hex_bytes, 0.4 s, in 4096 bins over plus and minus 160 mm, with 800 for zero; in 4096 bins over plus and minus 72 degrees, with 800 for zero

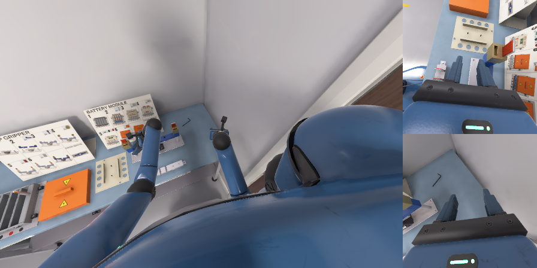R 94 646 455, 3 67 74, 100 0 -5, 60. L -388 702 356, -66 70 -27, -38 0 93, 35. Base. Camera 888, 0 83 55, 100 0 0

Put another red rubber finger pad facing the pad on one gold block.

8008008008008008005CF54648FA0F7FF8087FF8CE800800800
